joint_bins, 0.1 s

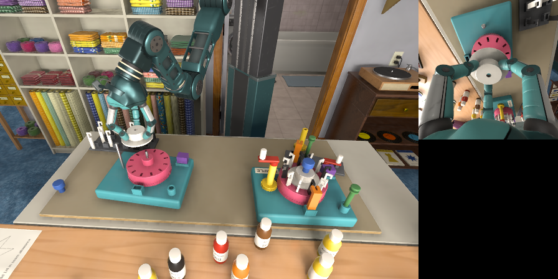R joints -38 41 102 -19 -105 -163, 496 281 204, 1 0 -100, -99 -17 -1, 43, tips 0 -28 152, 26 15 152, -26 15 152. Torso joints 707. Base. Camera 570 830 559, -39 -70 -59, -87 49 0

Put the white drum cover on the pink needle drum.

127 123 129 129 133 130 48 128 128 128 128 128 128 128 128 128 128 128 128 128
